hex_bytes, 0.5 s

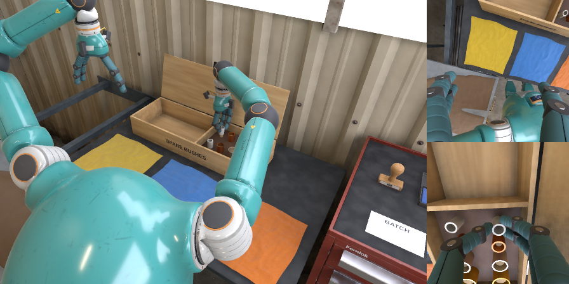R 47 691 969, 0 100 0, 54 0 84, 10, tips 0 -15 145, 12 10 146, -12 14 147. L -318 428 811, 0 100 0, 93 0 -36, 126, tips 0 75 145, 12 -74 147, -12 -74 147. Base. Camera 789, 1 62 78, 100 -2 0

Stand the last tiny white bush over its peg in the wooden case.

801802889800800800FFF800800800800800800800800800800800800800800800000800800800800800800800800800800800800
